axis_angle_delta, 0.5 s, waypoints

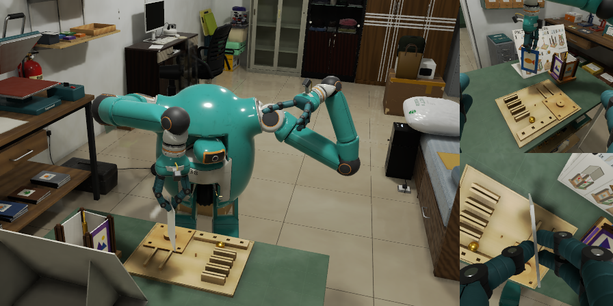R 568 -81 259, 3 -7 -100, 28 -96 7, 0, tips 0 -9 145, 12 6 146, -12 7 146. L 280 247 413, 59 -76 -29, -78 -62 3, 126, tips 0 75 145, 12 -74 147, -12 -74 147. Base. Camera 1618 30 873, -91 4 -40, 2 100 4

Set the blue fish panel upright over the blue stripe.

right position: -0.7 -8.4 2.2; rotation: 0.00 0.01 -1.00 39.5; thumb: 0.0 0.9 -0.4; index: 0.0 -0.7 -0.3; middle: 0.0 -0.6 -0.2
left position: 0.0 0.0 0.0
base: 0.0 0.0 0.0
